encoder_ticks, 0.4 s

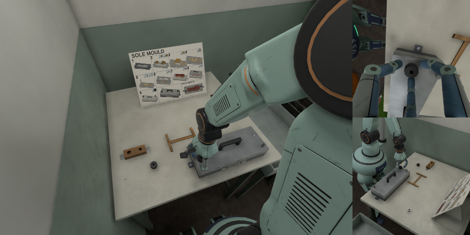R joints 0 5 141 0 25 17, 284 -1 935, 1 0 -100, 95 -30 1, 44, tips 0 -30 146, 26 16 146, -26 15 146. Torso joints 279. Base. Head -19 50. Camera 46 185 1526, 61 -21 -76, -32 -95 0
2051,2109,3654,2048,2336,2245,44,0,-30,146,26,16,146,-26,15,146,279,0,0,2048,1836,2614

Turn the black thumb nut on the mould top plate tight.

2050,2110,3653,2046,2338,1648,45,0,-30,146,27,16,146,-26,15,146,279,0,0,2048,1836,2614
